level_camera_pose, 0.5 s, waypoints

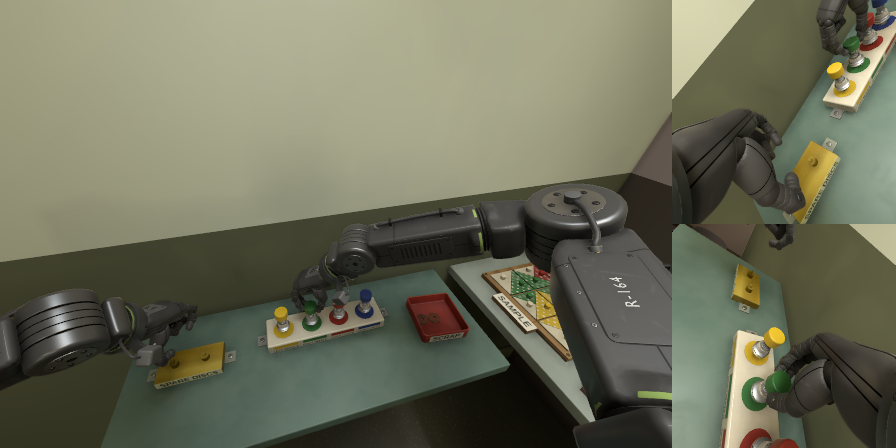R -54 478 379, 2 100 0, -95 2 31, 21, tips 13 23 104, 20 57 105, 5 56 105, -8 34 48, -18 34 44. L -272 438 270, 0 100 0, -14 0 -99, 24, tips 13 -14 91, 14 -65 92, 5 -37 62, -8 -34 55, -18 -32 50. Base. Camera 1323, 0 56 83, 100 0 0
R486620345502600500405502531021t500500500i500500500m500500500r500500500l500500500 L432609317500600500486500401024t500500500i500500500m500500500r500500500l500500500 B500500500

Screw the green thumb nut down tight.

R486620345500600499486501599006t501515496i499492498m500492497r500501498l500501500
